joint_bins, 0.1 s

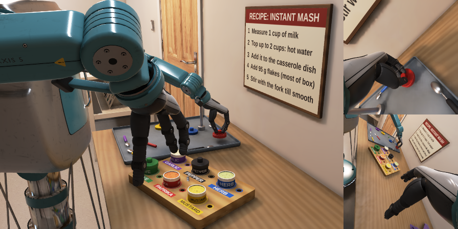R joints 71 94 -65 98 123 -71 -61, 376 -451 303, 0 0 -100, 50 87 0, 96, tips 15 -12 123, 21 106 124, 4 106 125. L joints 62 42 -82 73 35 -48 66, 590 319 54, 0 0 -100, -97 -25 0, 9, tips 15 -36 124, 24 -61 125, 6 -59 125. Torso joints 383. Base. Camera 394 -923 530, 1 95 -31, 100 -2 -5

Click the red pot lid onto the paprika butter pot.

128 128 128 128 128 128 128 255 128 128 128 128 128 128 128 128 128 128 130 129 148 122 115 135 0 128 128 128 128 128 128 128 128 128 128 128 128 128
